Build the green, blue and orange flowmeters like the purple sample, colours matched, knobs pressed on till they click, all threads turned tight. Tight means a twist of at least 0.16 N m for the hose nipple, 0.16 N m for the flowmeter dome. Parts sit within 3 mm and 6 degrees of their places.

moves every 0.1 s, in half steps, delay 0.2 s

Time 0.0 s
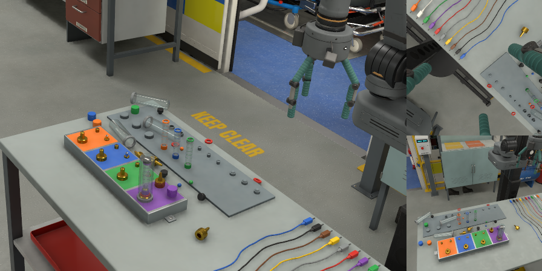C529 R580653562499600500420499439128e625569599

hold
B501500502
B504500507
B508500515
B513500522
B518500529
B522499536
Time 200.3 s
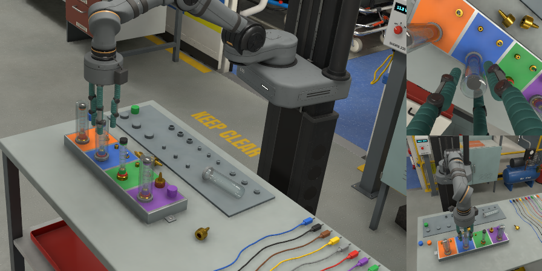C529 R454707622499600499580501561044e501621657

R500500500499428502500
R502500501500462500488
R500500500500486500500
hold
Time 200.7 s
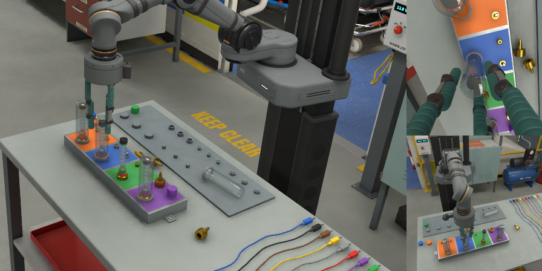C529 R454707622499600499535502594043e500620658

hold
hold
hold
R502500501501508498494
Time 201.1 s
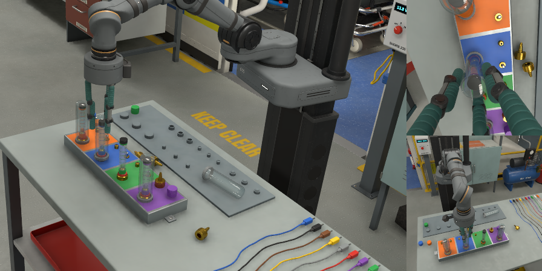C529 R454707622499600499533502594036e500620658

R502500501501548498500
R502500501501592498500
R502500501499610497500
R502500501499612497500
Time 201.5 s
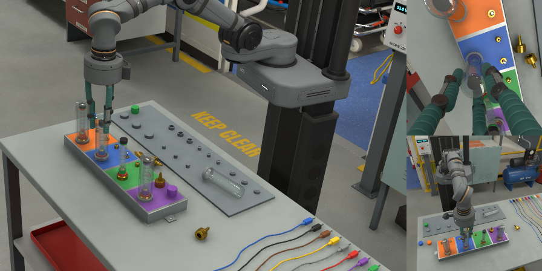C529 R454707622499600499565501576035e501621658

R502500501499612497500
R502500501499612497500
R502500501499612497500e508508490
R502500501499612497500
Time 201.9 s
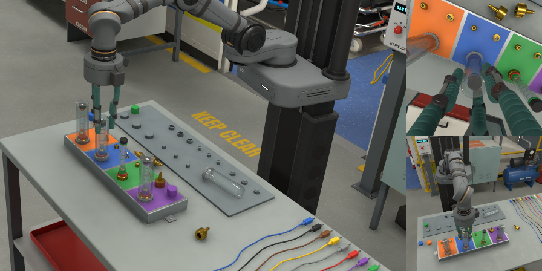C529 R454707622499600499600501501035e502621656

R502500501498614499500
R502500501498614499500
R502500501499612497500
R503500499499614497500
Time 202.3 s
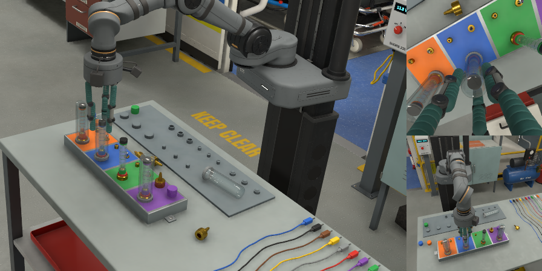C529 R454707622499600499566500424035e503622654

R503500499501612498500
R503500499499612497500
R503500499499612497500
R503500499499614497500
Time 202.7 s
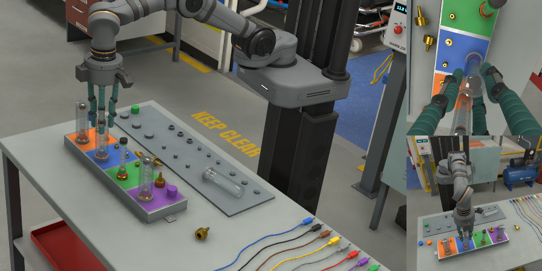C529 R454707622499600499485499401035e505624653

R503500499498614499500e507516492
R503500499498614499500
R503500499499612497500
R503500499499612497500
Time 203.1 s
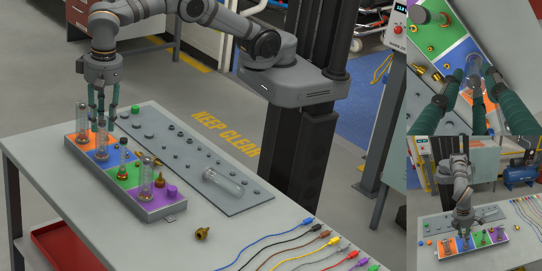C529 R454707622499600499415499447035e506627652

R503500499501612498500
R503500499501612498500
R503500499499612497500
R503500499499614497500e500524496
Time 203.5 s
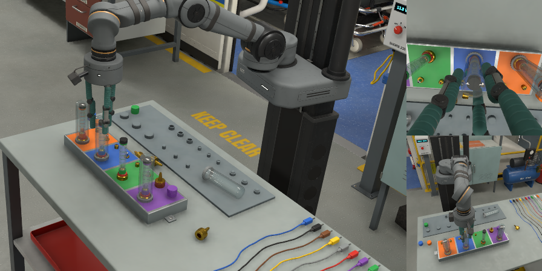C529 R454707622499600499405499530035e507631651

R503500499499614497500
R502500501499604497500
R502500501499564497500
R502500501499522497500
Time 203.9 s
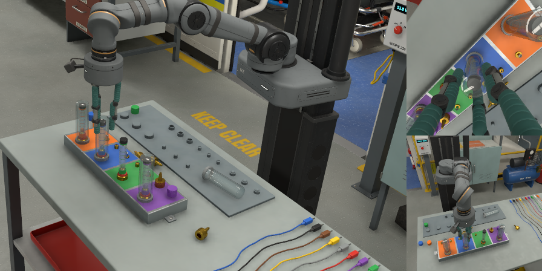C529 R454707622499600499459500591035e507635650

hold
hold
R502500501498500499510
R502500501498500499508
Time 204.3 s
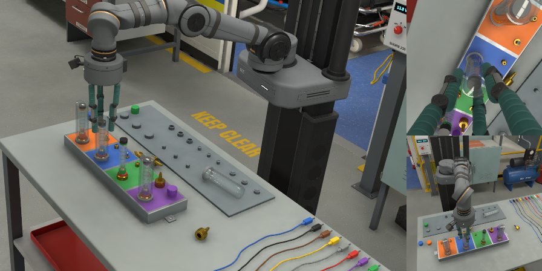C529 R454707622499600499468500595035e507636650

R500498500
hold
R498500499500474500500
R499500502502430501500
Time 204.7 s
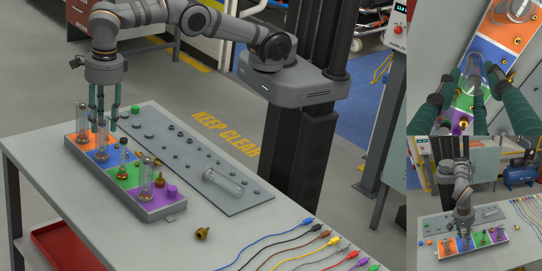C529 R454707622499600498468501595044e507635650

R499500502502400501500
R500500500500390500500
R500500500500388500500e497486503
R500498500499388502500
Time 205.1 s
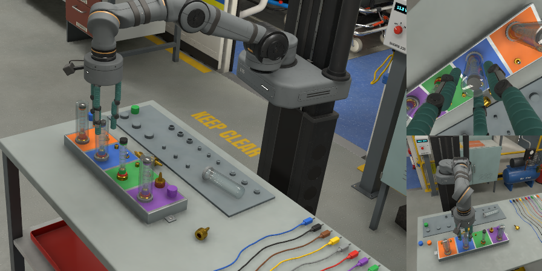C529 R454707622500600499416500555044e506632650

R501500498499390502500
R500500500500390500500
R500500500500390500500
R500500500498390499500
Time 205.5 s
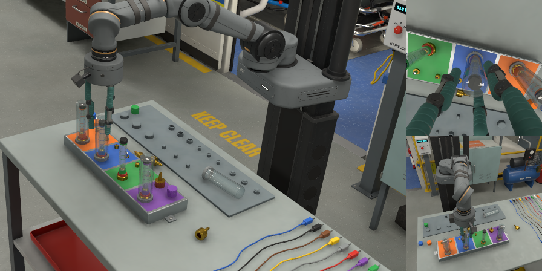C529 R454707622499600499404499473044e506628651

R500498500498390499500
R499500502499390502500e499492504
R500500500499390502500
R501500498499390502500
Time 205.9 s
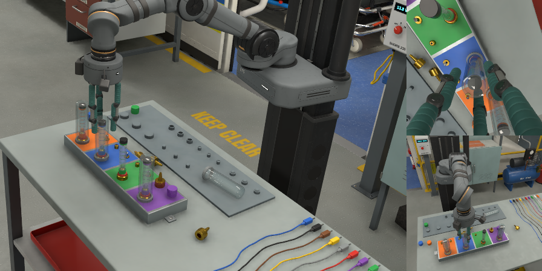C529 R454707622499600499457499410044e505626652

R500500500500388500500
R499500502500390500500
R500500500500390500500
R500500500500390500500
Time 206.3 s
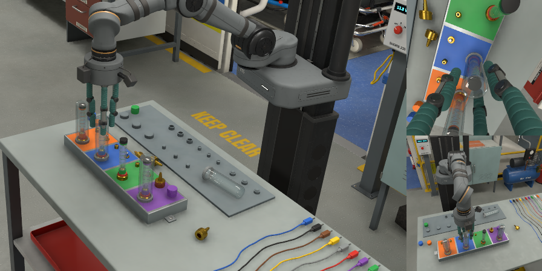C529 R454707622499600499540499408044e504623654

R500500500499390502500
R500500500499390502500
R500500500500390500500
R500500500500390500500
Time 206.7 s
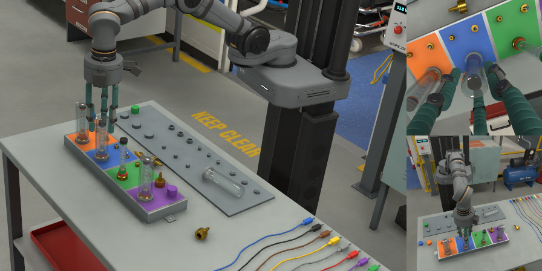C529 R454707622499600499595501469044e503621656

R500500500500388500500
R500500500500388500500
R500500500499390502500
R500500500499390502500
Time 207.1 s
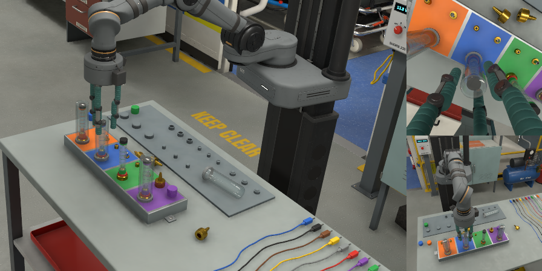C529 R454707622500600499586501551044e501621657

R500500500500410500500
R499500502500444500500
R500500500500474500488
hold
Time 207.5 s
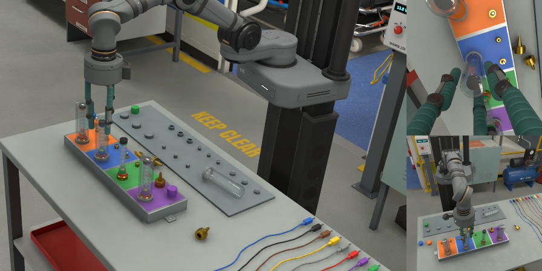C529 R454707622499600499537502593044e500621659

hold
hold
R502500501
R502500501500500500500
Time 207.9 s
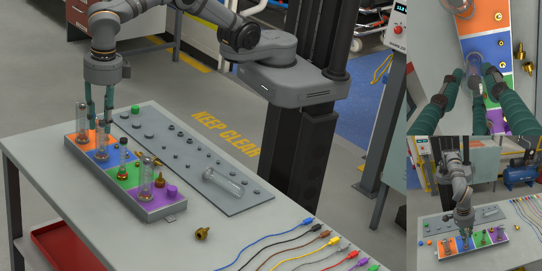C529 R454707622499600499534502594036e500621659

R502500501500500500494
hold
R502500501500526500500
R502500501500572500500e508496490
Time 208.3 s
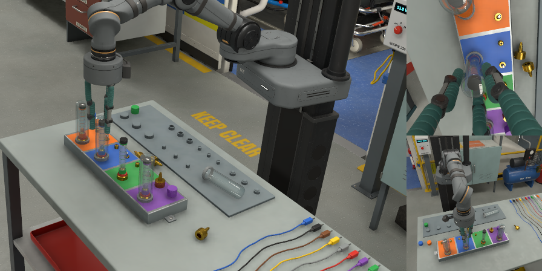C529 R454707622499600499534501594035e500621659

R502500501501604498500
R502500501501614498500
R502500501499614497500
R502500501499612497500
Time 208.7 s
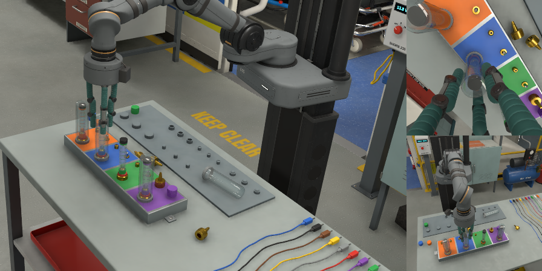C529 R454707622499600499586501552035e501621657

R503500499499614497500
R503500499499614497500
R502500501499614497500
R502500501499612497500
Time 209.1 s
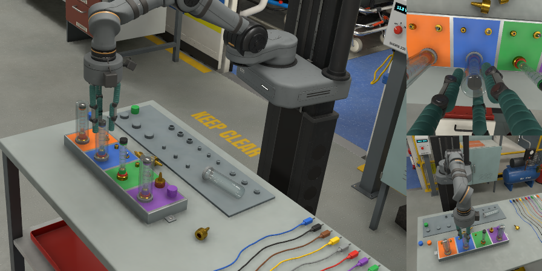C529 R454707622499600499595501468035e502622655

R503500499498612499500e511508489
R503500499498614499500
R503500499499614497500
R502500501499614497500
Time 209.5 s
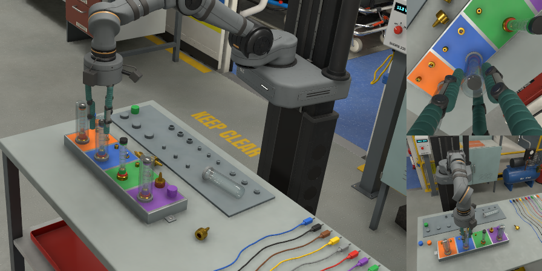C529 R454707622499600499538500407035e504623653

R502500501499612497500
R503500499499614497500
R503500499498614499500
R503500499499612497500
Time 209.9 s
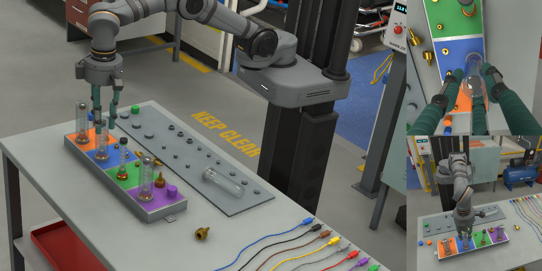C529 R454707622499600499454499411035e505625652

R502500501499612497500
R502500501499614497500e502522494
R502500501499612497500
R503500499499612497500
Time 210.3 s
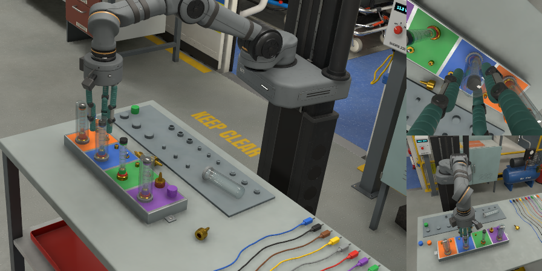C529 R454707622499600499402499478035e506629651

R503500499499614497500
R503500499499614497500
R502500501499612497500
R502500501499612497500
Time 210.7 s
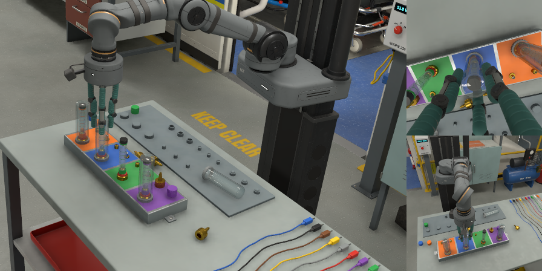C529 R454707622499600499420499560035e507632650

R503500499499588497500
R503500499499540497500
hold
hold
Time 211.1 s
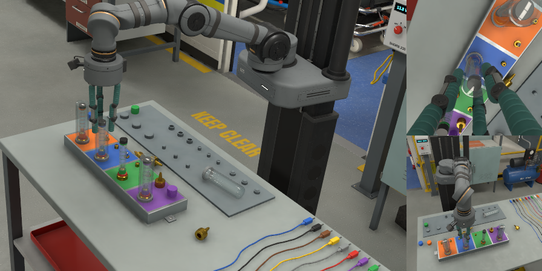C529 R454707622499600499468500595035e507635649

R503500499498500499510
R503500499498500499508
hold
hold
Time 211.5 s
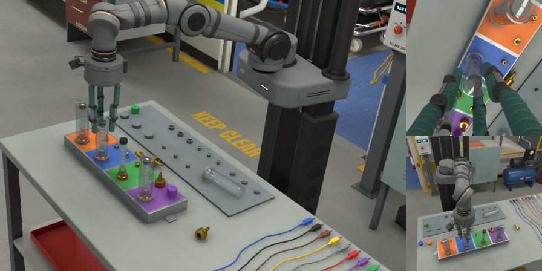C529 R455707622499600499469501595044e508635649

R497500501500492500500e496508499
R499500502500452500500
R500500500500410500500
R499500502500392500500
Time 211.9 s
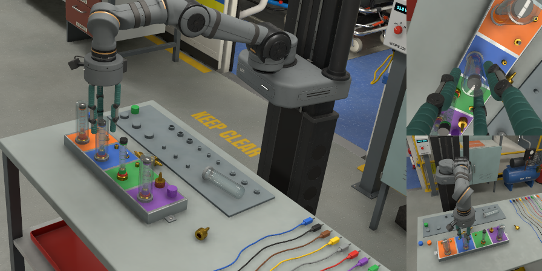C529 R454708622499600499455501589043e507635650

R500500500499390502500
R500498500499388502500
R500498500499388502500
R500500500500390500500
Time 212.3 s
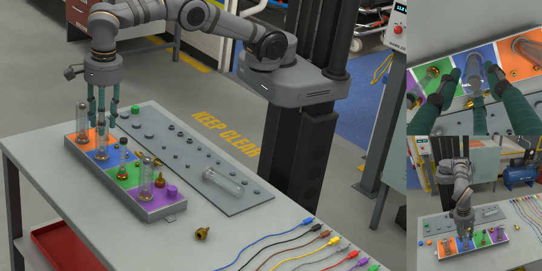C529 R454707622499600499403500526044e507631651

R498500499500388500500
R500500500499388502500
R500500500499390502500
R500500500500390500500e494494504
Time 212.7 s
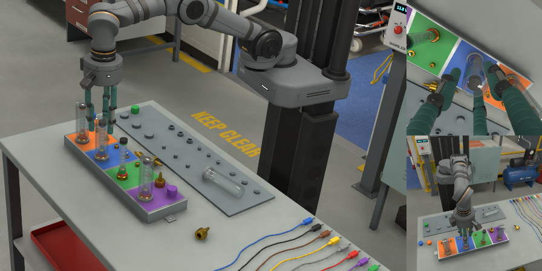C529 R454708622499600499417499444043e506627652

R500500500500390500500
R500500500499390502500
R500498500499390502500
R499498502500388500500
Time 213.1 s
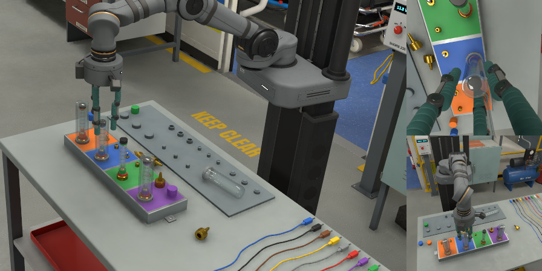C529 R454708622499600499487499401043e505624653

R500500500500388500500
R500502500500390500500
R500500500500390500500
R500500500500388500500
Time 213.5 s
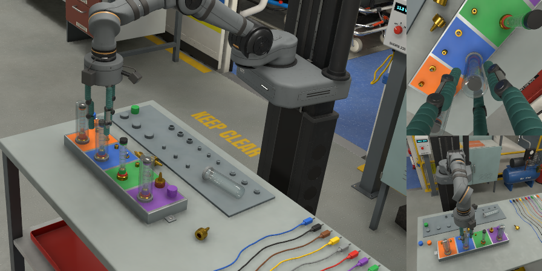C529 R454707622499600499566500425043e503622654

R500500500500390500500
R500500500500388500500
R500500500499390502500
R500500500499390502500
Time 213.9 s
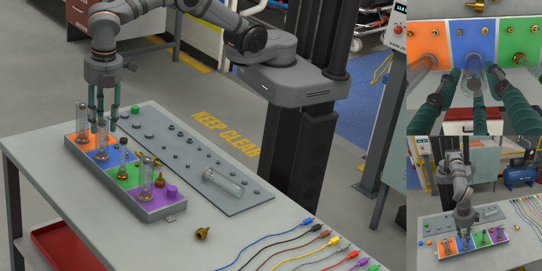C529 R454707622499600499600501501043e501621656

R500500500500388500500
R499500502500388500500e497502501
R499500502500396500500
R503500499500426500500
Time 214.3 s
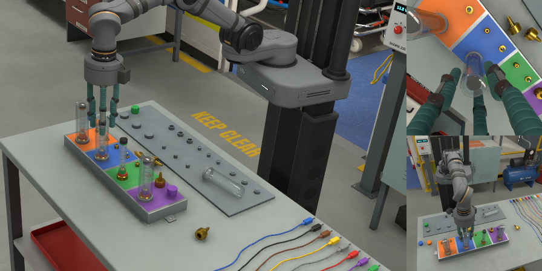C529 R454707622499600499565501576043e501621658

R500500500500462500488
R498500499500486500500
hold
R502500501500500500500
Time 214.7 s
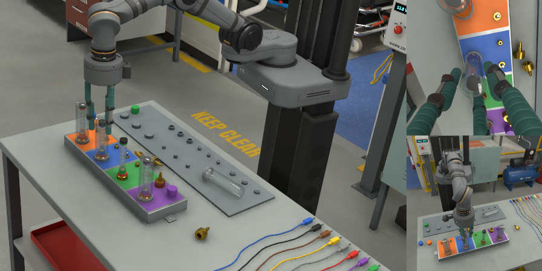C529 R454707622500600499533501594037e500621658

hold
R502500501500500500494
R502500501500508500500
R502500501500548500500
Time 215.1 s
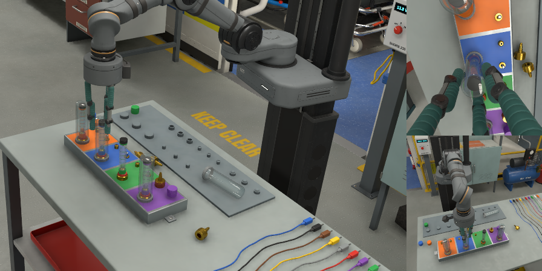C529 R454707622499600499533501594035e500621658

R502500501500592500500
R502500501501610498500
R502500501501614498500
R502500501501614498500
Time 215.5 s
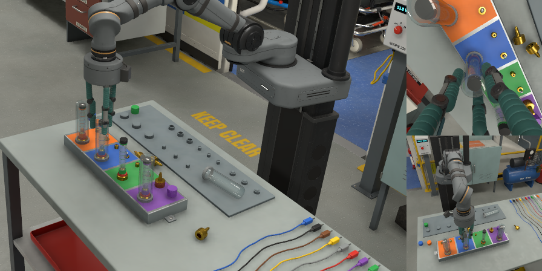C529 R454707622499600499579502562035e501621657

R502500501499614497500
R502500501499614497500
R502500501499614497500
R502500501499612497500
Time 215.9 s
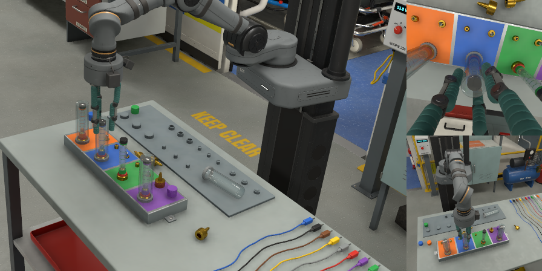C529 R454707622499600499598501480035e502621655

R502500501499614497500
R502500501499614497500
R502500501499614497500
R502500501499612497500e507514492
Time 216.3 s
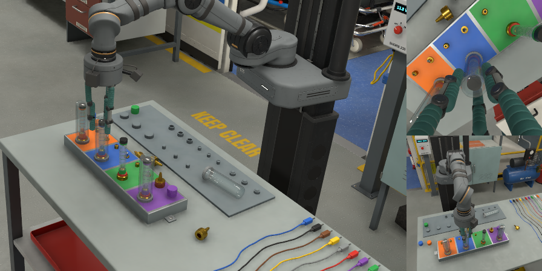C529 R454708622499600499548500412035e503623654

R502500501499612497500
R502500501498614499500
R502500501498614499500
R503500499499614497500
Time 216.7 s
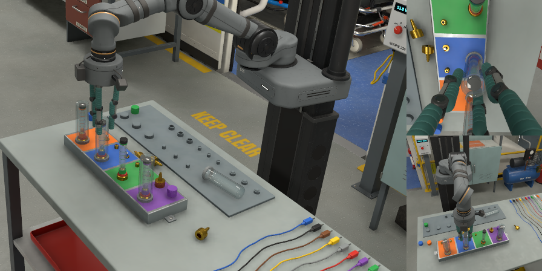C529 R454708622499600499465499406035e505625652

R503500499499614497500
R503500499499612497500
R503500499499612497500
R503500499498612499500e505522493
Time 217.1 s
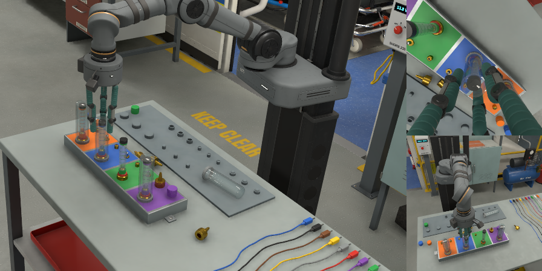C529 R454708622499600499406499466035e506628651

R503500499499614497500
R503500499499614497500
R503500499499616497500
R502500501498618499500
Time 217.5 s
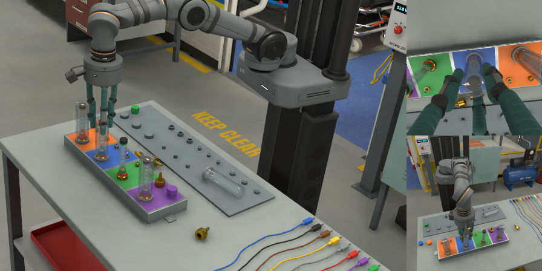C529 R454708622499600499412500548036e507632650

R503500499501608498500
R503500499501568498500
R503500499501526498500
hold
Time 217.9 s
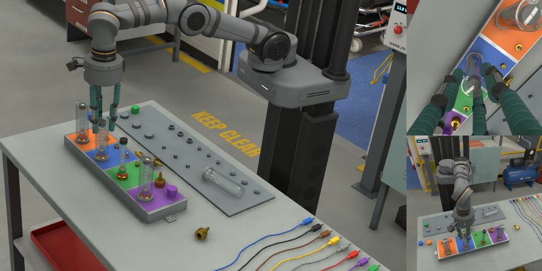C529 R454708622499600499465501594036e507635650

hold
R503500499500502500510
hold
hold
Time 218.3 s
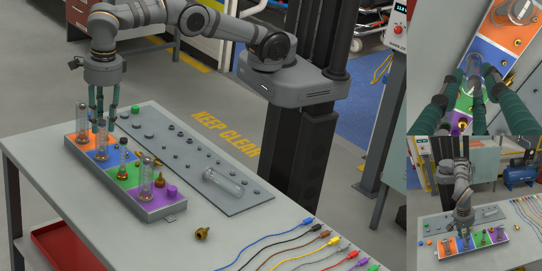C529 R454708622499600499467501594036e507635650

hold
R497498501
R497482501
R499460502501500498500
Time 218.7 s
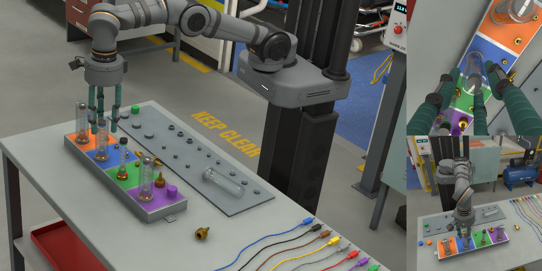C529 R454708622499600499468501595046e507635650

R502438501503496499500
R506430500503492499530
R524448494501488498500
R542476490500482500500
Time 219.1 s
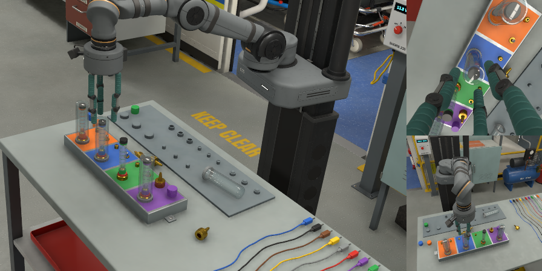C529 R455695622500600500465500594046e506629650

R565504482500476500500
R584522476500472500500
R592530477500468500500e587484484
R596532478501468498500
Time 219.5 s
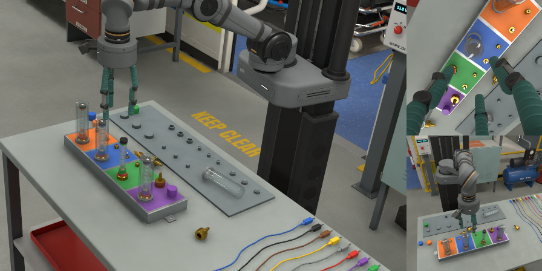C529 R468695618500600500449500586074e519623648

R594534478503468499500
R593534475502468501500
R595532476500468500500
R594530478500468500500
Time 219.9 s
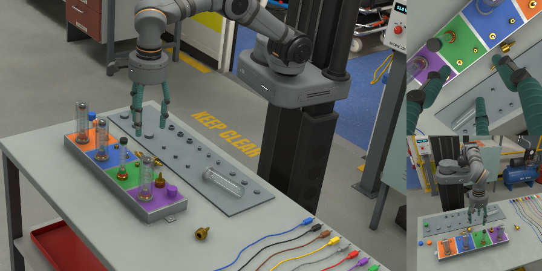C529 R489703614500600500429500571076e538620646

R594532478501468498500
R593534475503470499500
R593534475502468501500
R597532477500468500500
